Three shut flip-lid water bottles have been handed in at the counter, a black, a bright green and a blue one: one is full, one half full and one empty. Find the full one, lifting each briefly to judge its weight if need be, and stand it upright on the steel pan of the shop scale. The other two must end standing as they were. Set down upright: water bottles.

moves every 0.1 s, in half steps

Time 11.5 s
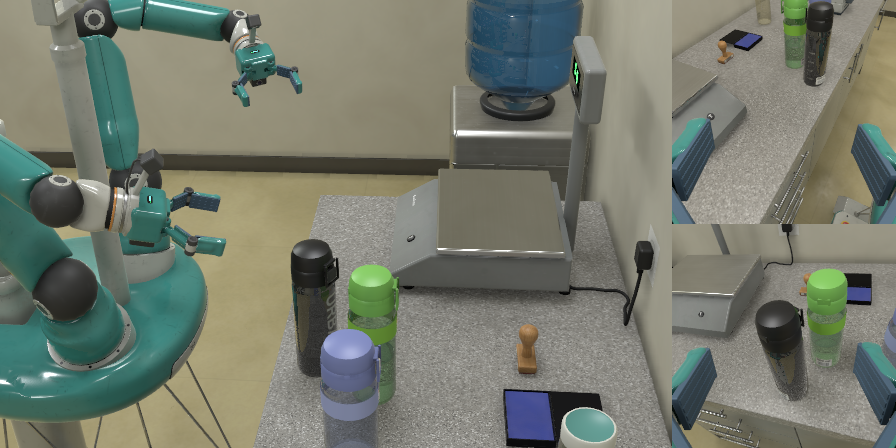C531 R450660527593532520518511402096e340633559 L462660648536531412407507464096e371630684

R500498500 L500498500
L501502486
L505512462502504502500
L508520435507506505500
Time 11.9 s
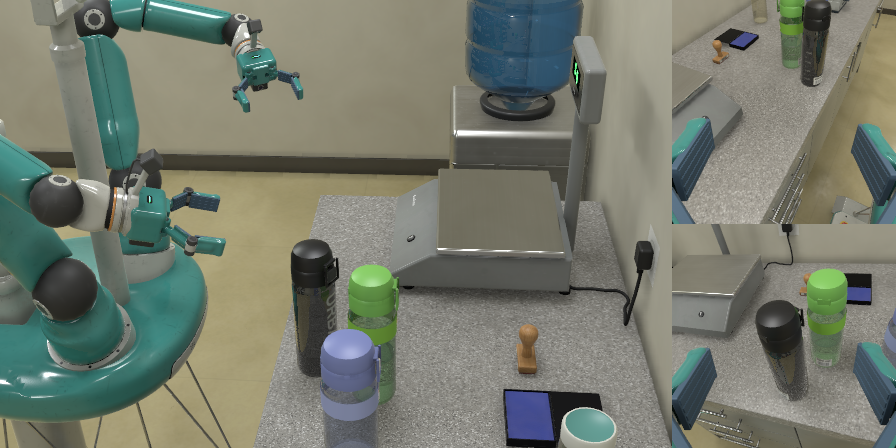C531 R450660527593532520518511402096e340633559 L462661644535531412407507465096e372631685

L513526416507506505500
L515530406507506505500
L516532401507504505500
L518532399507504505500
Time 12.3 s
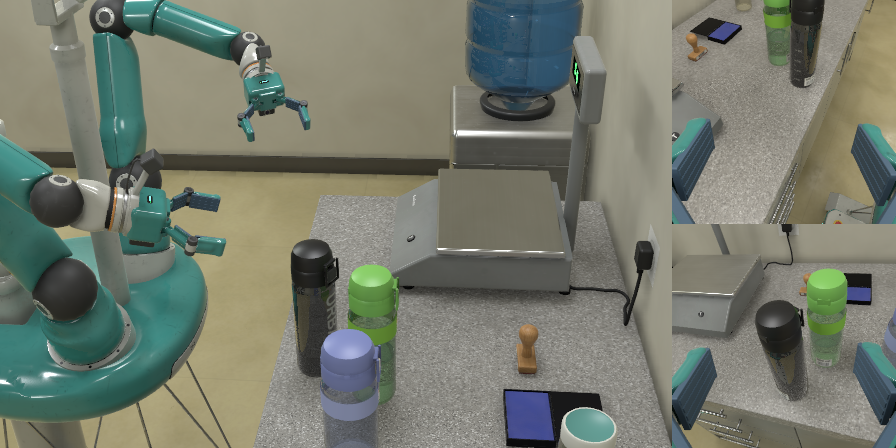C531 R450660527593532520518511402096e340633559 L466669621529539413405505470096e379631689

L518532399505506505500
L520530399505506503500
L520530399505504503500
L519532397505504503500
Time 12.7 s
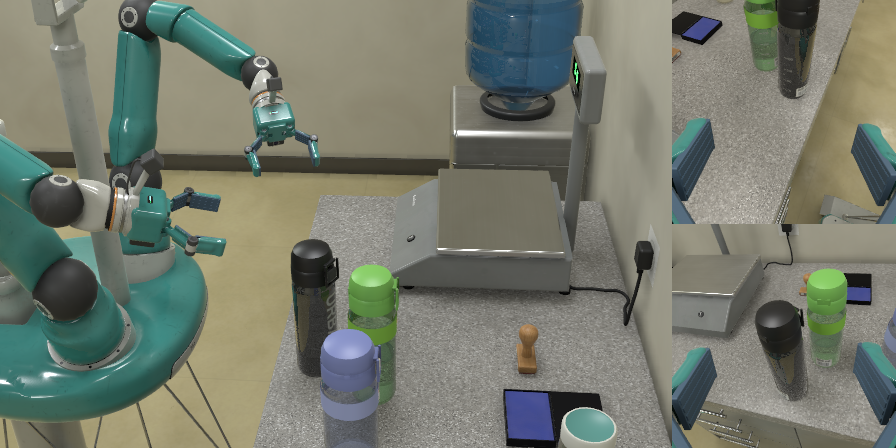C531 R450660527593532520518511402096e340633559 L470676599524543413403503474096e395630685

L520532399503504504500
L522532398502504502500
L522532398502504502500
L520532401503504504500
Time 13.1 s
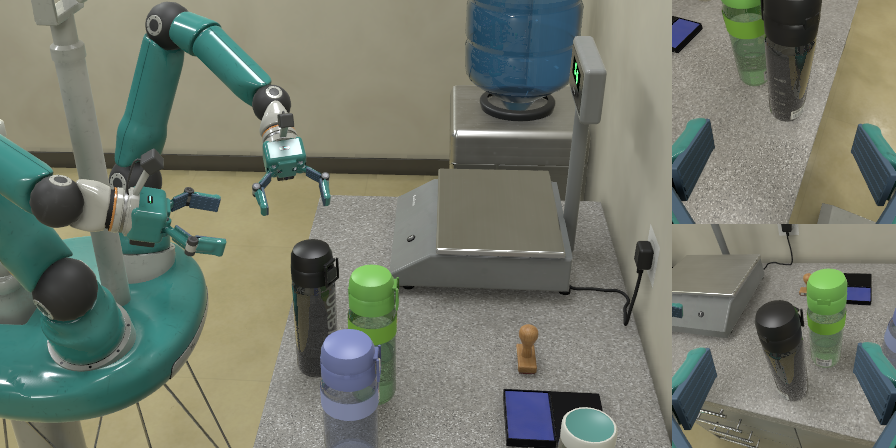C531 R450660527593532520518511402096e340633559 L475684576520546414402501478096e411631673

L521532405502504502500
L519530417502502502500
L514526434500502502500
L509516460500502502500
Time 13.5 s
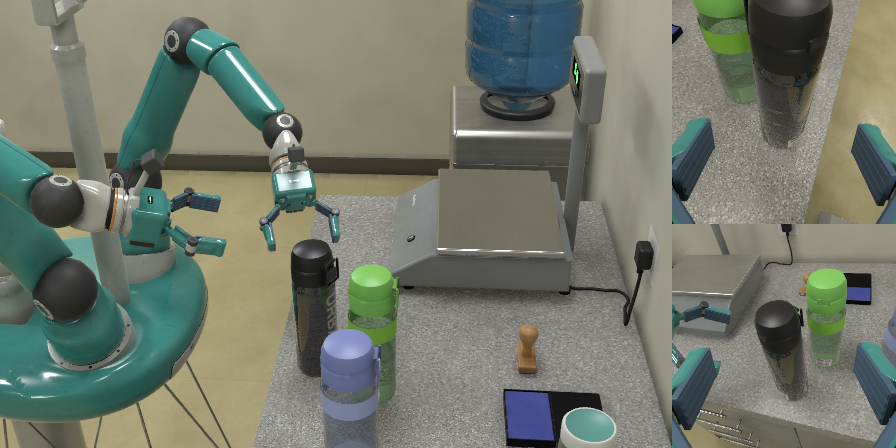C531 R450660527593532520518511402096e340633559 L478691560517548414402500481096e422635659

hold
hold
hold
L500498500
hold
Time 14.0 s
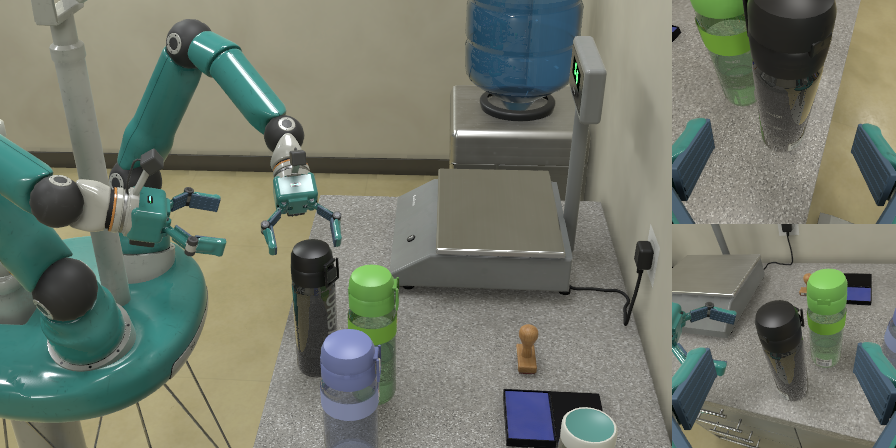C531 R450660527593532520518511402096e340633559 L479691559517549414402500480096e423635657

L500496500
hold
hold
L501500496
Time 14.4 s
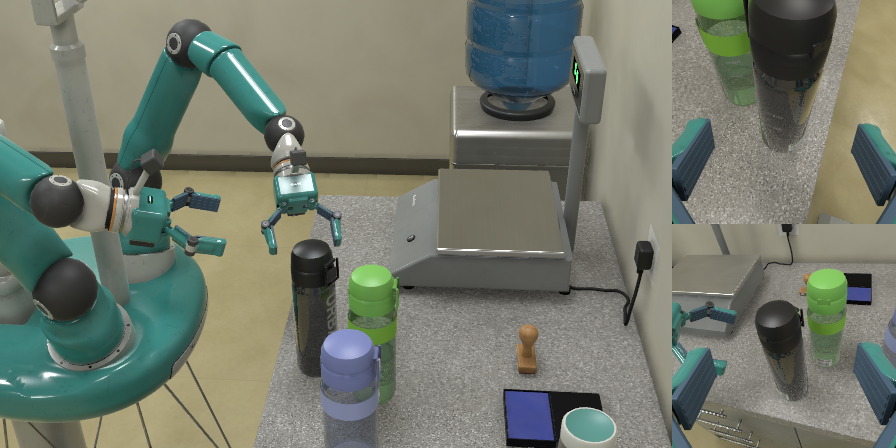C531 R450660527593532520518511402096e340633559 L479691559517548414402500480096e423635657

L504508479
L507520460
L509530441
L514536430
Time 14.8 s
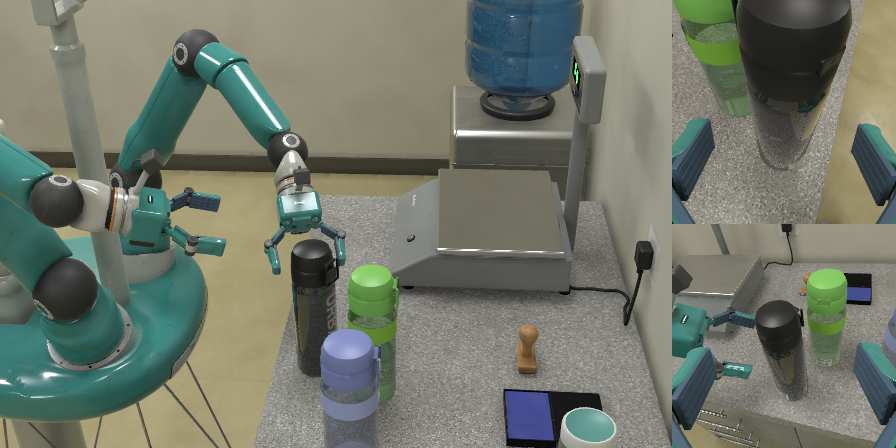C531 R450660527593532520518511402096e340633559 L481697549517549414402500481096e427638650

L513534437
L509526450
L508518464
L505512475
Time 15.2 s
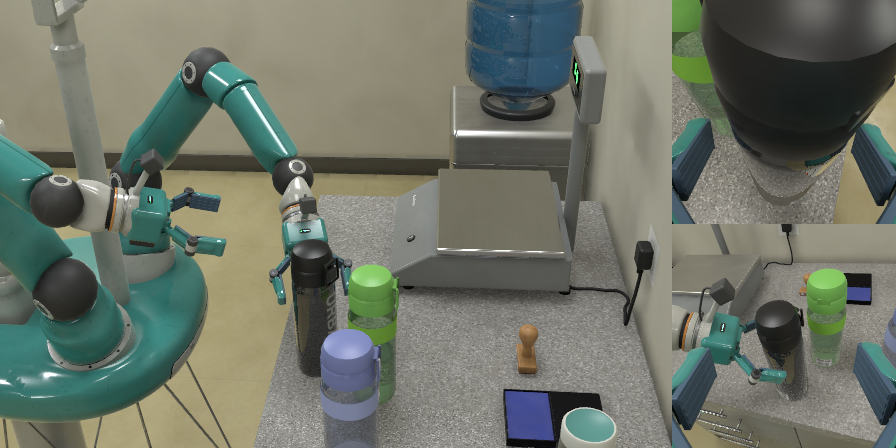C531 R450660527593532520518511402096e340633559 L483702539517549414402499481096e432643640

L501504486
hold
hold
L500496502500500498460
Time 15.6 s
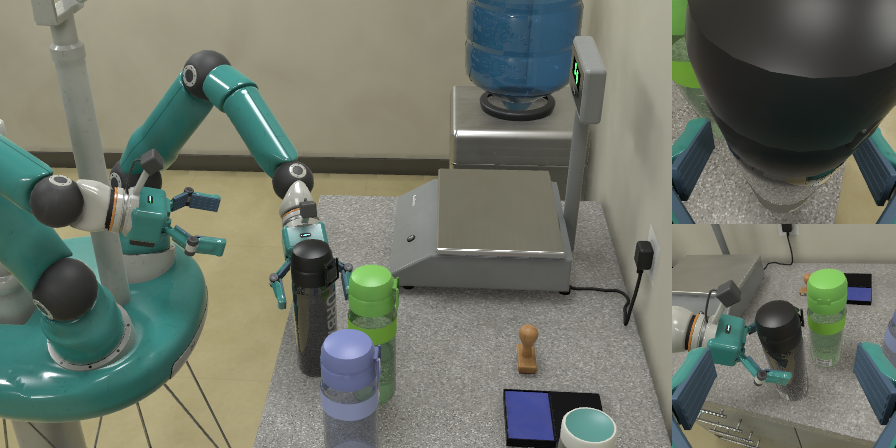C531 R450660527593532520518511402096e340633559 L483703537517548414402500481096e433644639

L500498500500500500460
L500498500500500500460
hold
L500496500500500500460
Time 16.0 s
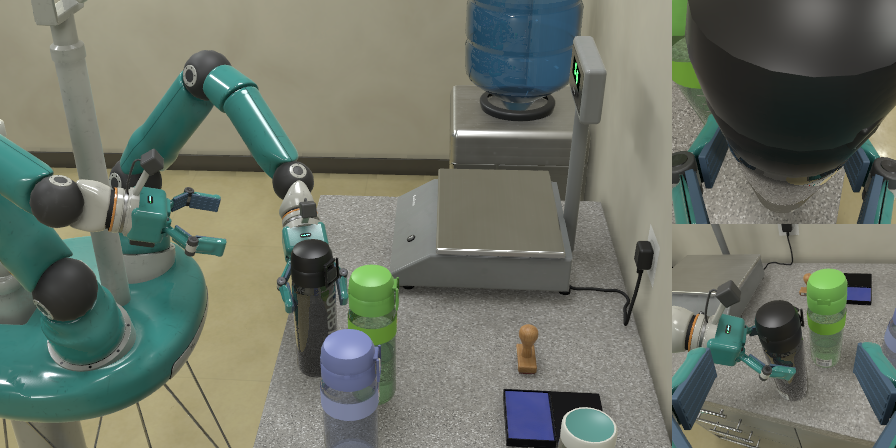C531 R450660527593532520518511402096e340633559 L483703537517548414402500481069e433644639

L500496500500500500460
L500498500500500500490
L500498500500500500490
L500496500500500500490
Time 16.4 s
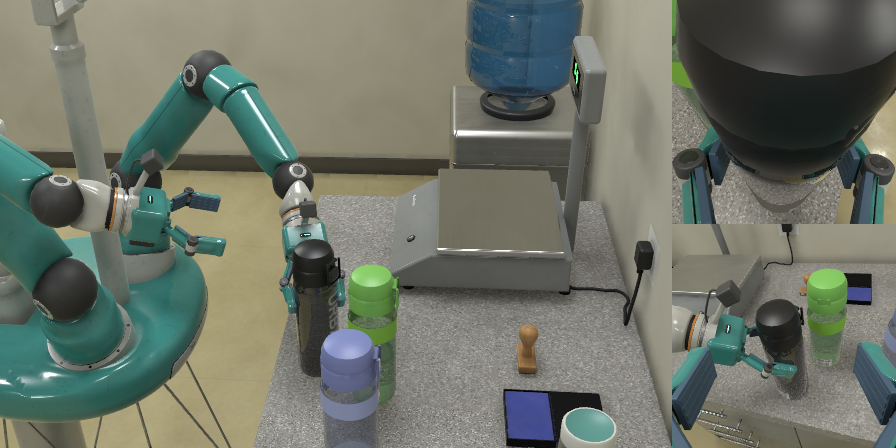C531 R450660527593532520518511402096e340633559 L483703537517548414402500481067e433644639

L500484500
L500468502
L500442502
L498424502
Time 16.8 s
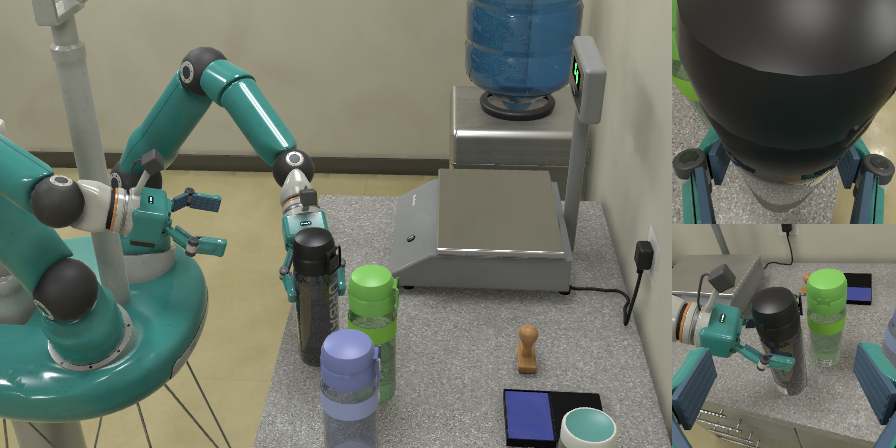C531 R451660527593532520518511402096e340633559 L483696537517549414402500481067e431643640

L498424500
L498438500
L500464500
L500484500
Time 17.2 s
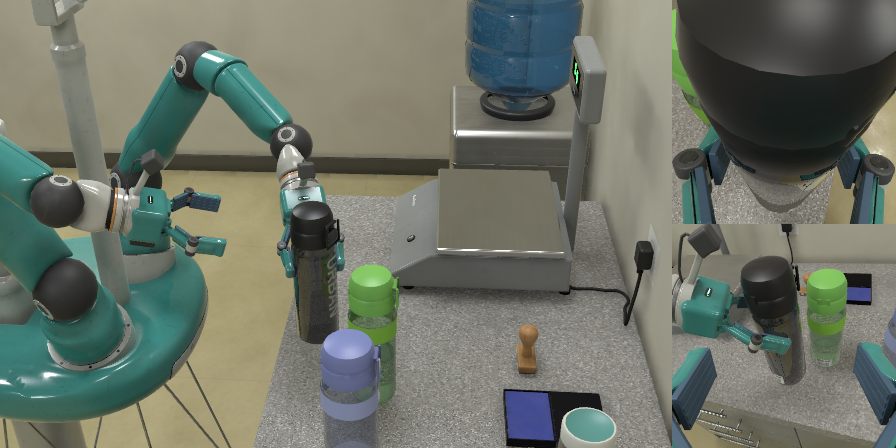C531 R450660527593532520518511402096e340633559 L483686537517549414402500481067e428641641

hold
hold
L498494502
hold
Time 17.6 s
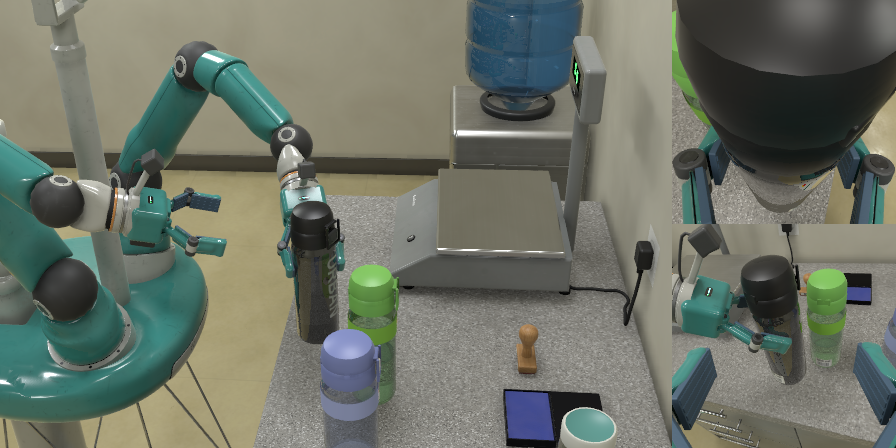C531 R450660527593532520518511402096e340633559 L483686537517549414402500481067e428641641

L496492503
hold
hold
hold
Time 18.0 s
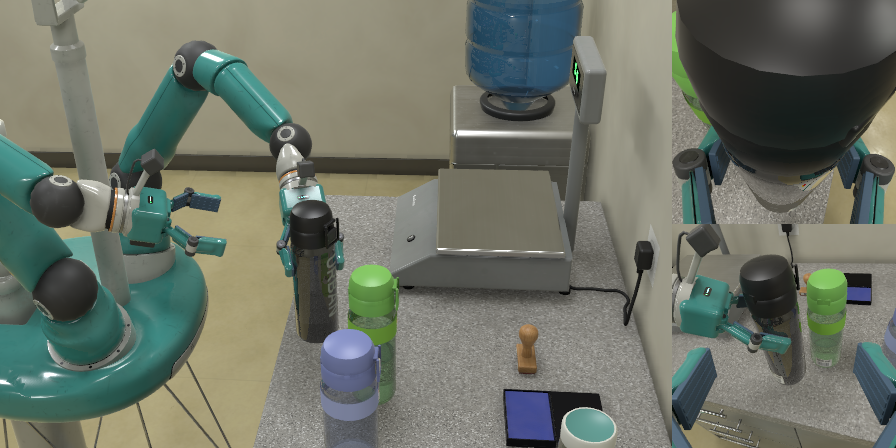C531 R450660527593532520518511402096e340633559 L483685537517549414402500481067e428640641

L513484516500496500500
L529472533500492500500
L544462551498488498500
L556460559498484500500
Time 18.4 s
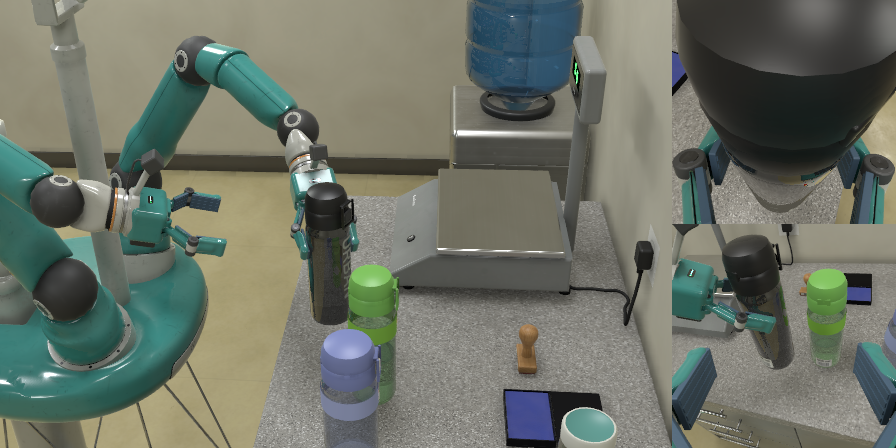C531 R450660527593532520518511402096e340633559 L490680546523548415403500474067e428639645

L565458565500480500500
L570460568500480500500
L574460572500478498500
L576462571500478498500
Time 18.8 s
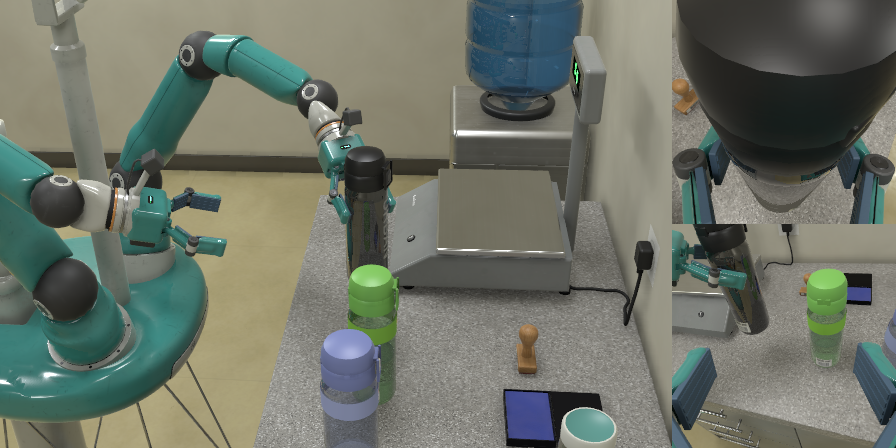C531 R451660527593532520518511402096e340633559 L507673561536549420409500459067e429639652

L576464571500478500500
L574468572498476500500
L574472572498476498500
L577472573500476498500
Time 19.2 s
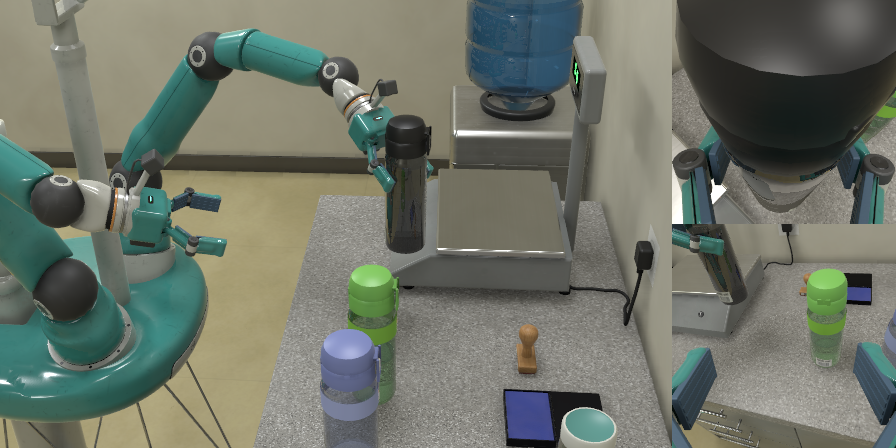C531 R450660527593532520518511402096e340633559 L524667577549548428417500444067e433641655

L577476573500476500500
L577480573500474500500
L575484576500474498500
L575488576500474498500
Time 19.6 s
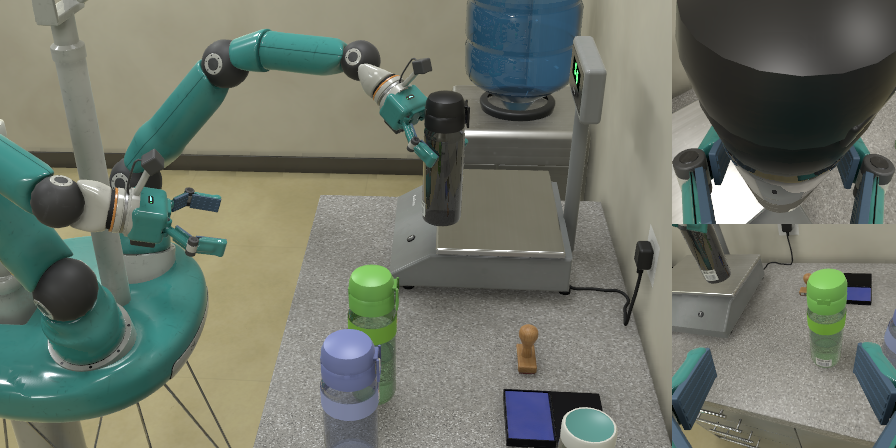C531 R451660527593532520518511402096e340633559 L541664593562549438430500429067e439646657

L575494578500474498500
L575500576500474498500
L570508572500474500500
L563516568500476500500
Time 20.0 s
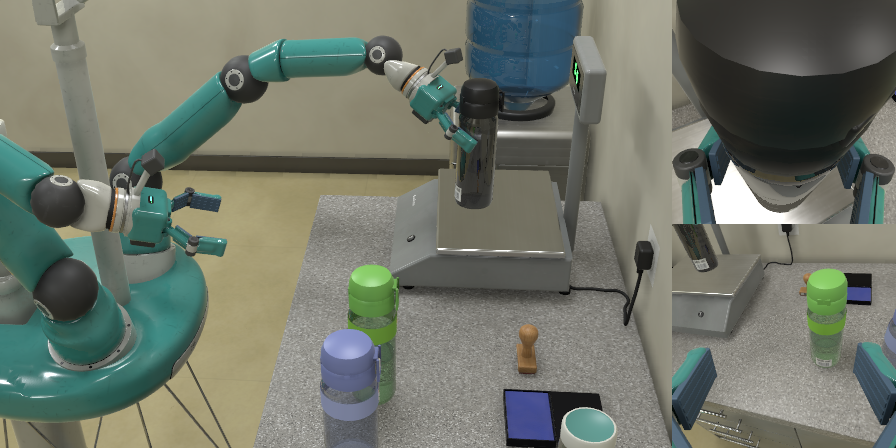C531 R451660527593532520518511402096e340633559 L558666610573549452445500417067e447654656

L551524556500480498500
L536528540500484498500
L519526525500490498500
L509522515
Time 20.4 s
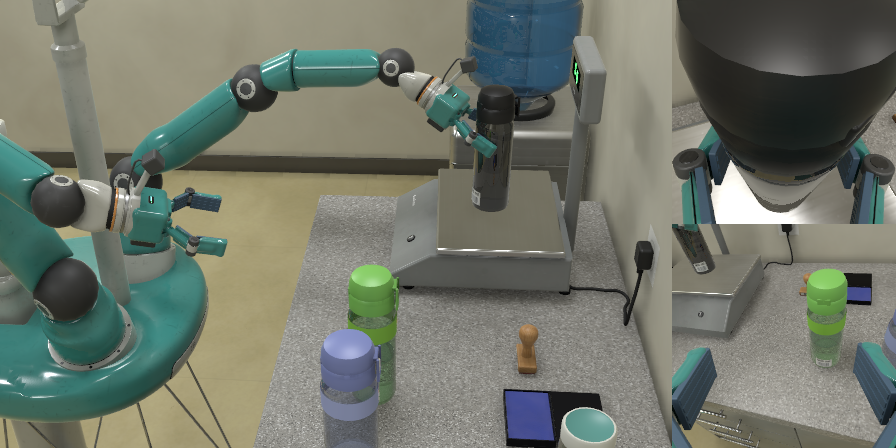C531 R451660527593532520518511402096e340633559 L565674618578548459454500411067e451659657

L501518506
L498514502
hold
hold
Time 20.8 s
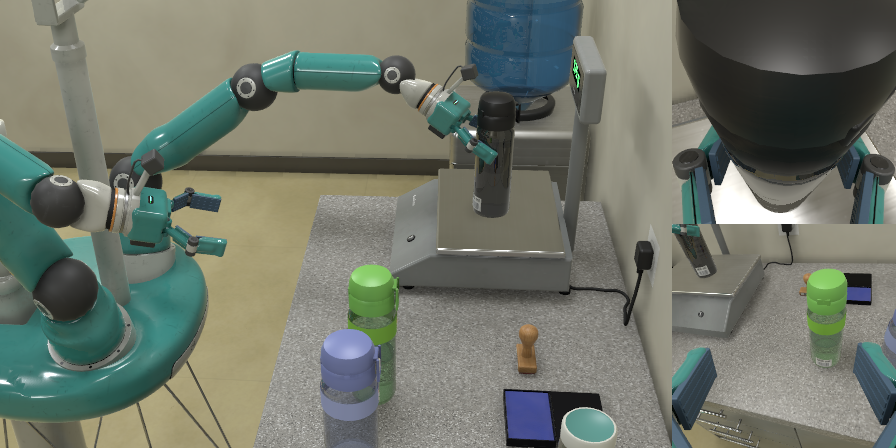C531 R451660527593532520518511402096e340633559 L566677618578548459453500411067e451659659

hold
L498500500500500500529
hold
hold
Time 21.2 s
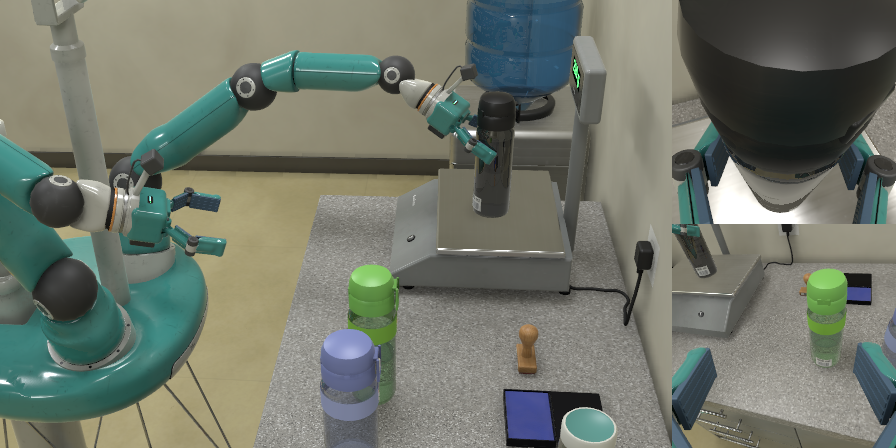C531 R450660527593532520518511402096e340633559 L566677618578548459454500411071e451659659

hold
hold
hold
L498496500
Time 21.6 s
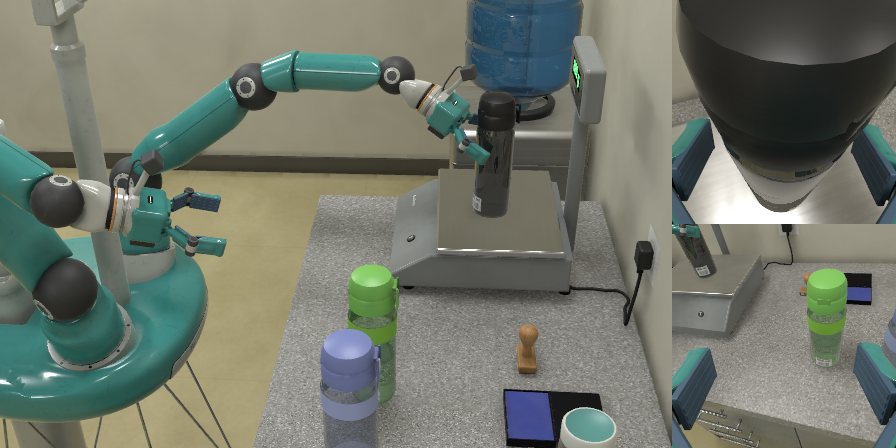C531 R450660527593532520518511402096e340633559 L566677619578548459453500411096e451659659

L489490504
L477484510
L461474519
L448466528
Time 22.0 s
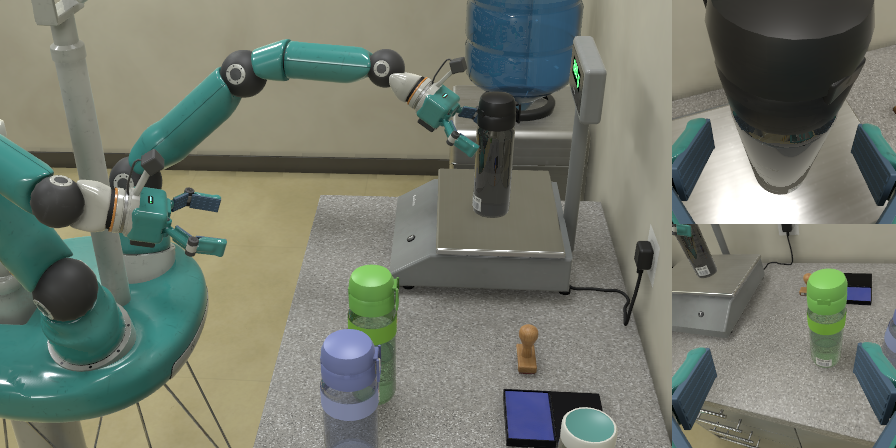C531 R450660527593532520518511402096e340633559 L561674621578548459453500411096e446653662

L439458532
L433456535
L433456535
L437460532
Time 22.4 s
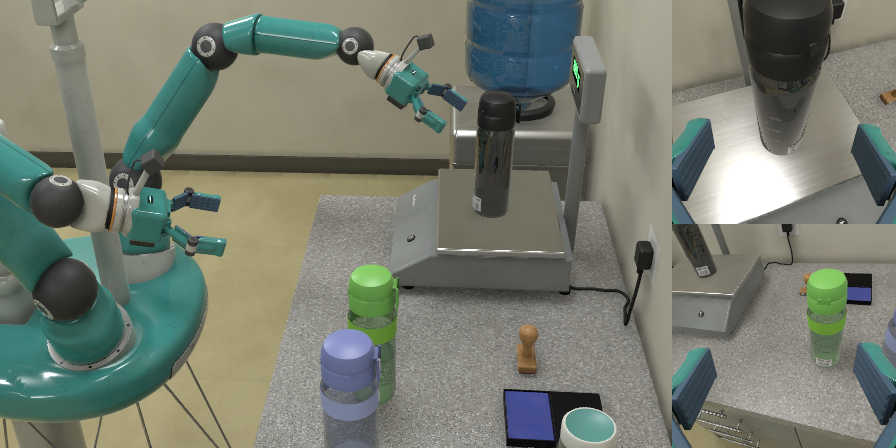C531 R450660527593532520518511402096e340633559 L545664629578548459454500411096e432642671

L448466526
L463474519
L481486510
L494496503
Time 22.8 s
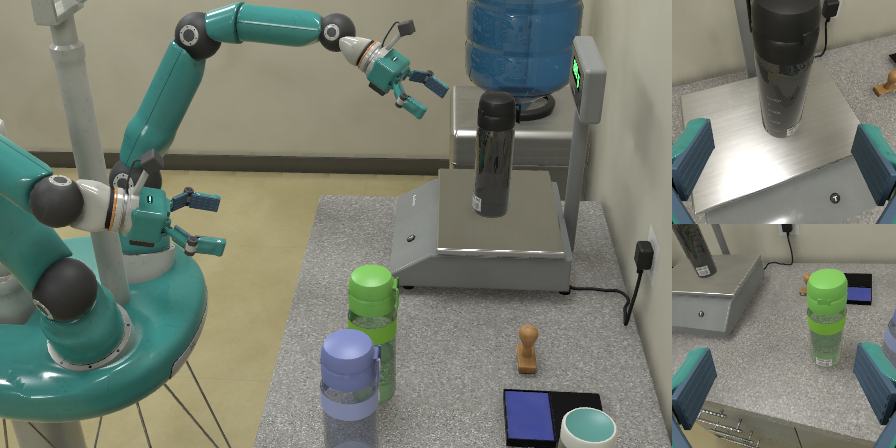C531 R450660527593532520518511402096e340633559 L538660633578548459453500411096e424637675

hold
hold
hold
hold
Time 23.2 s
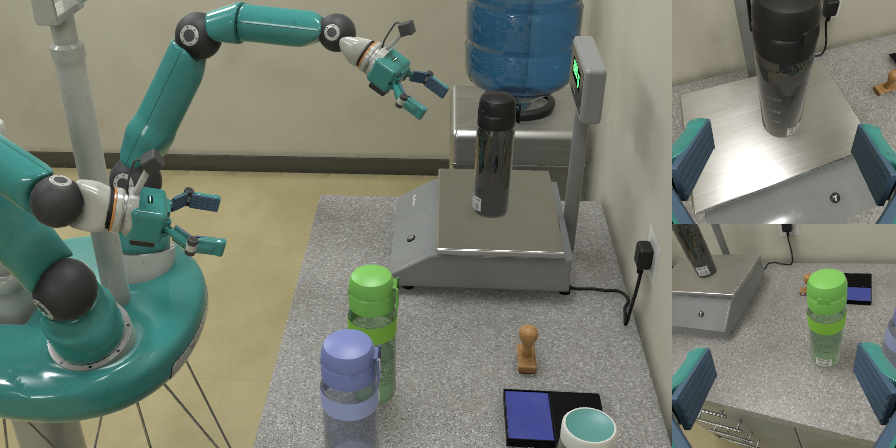C531 R450660527593532520518511402096e340633559 L539660633578548459453500411096e424637675

hold
hold
hold
hold
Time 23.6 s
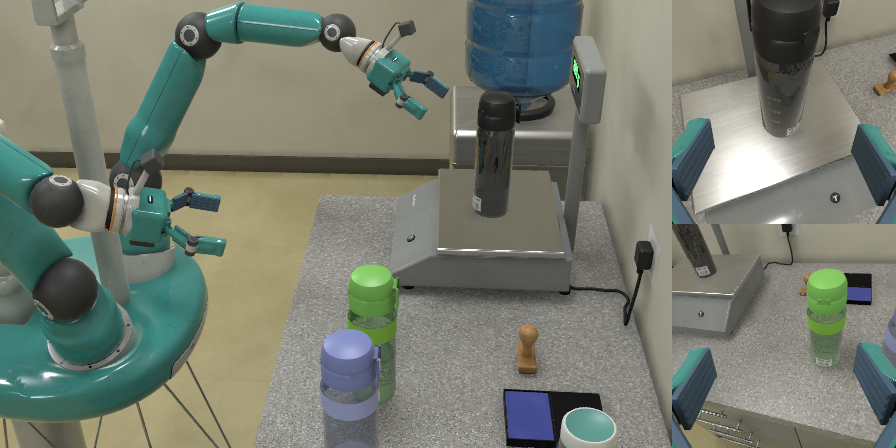C531 R450660527593532520518511402096e340633559 L539660633578548459453500412096e424637675

done
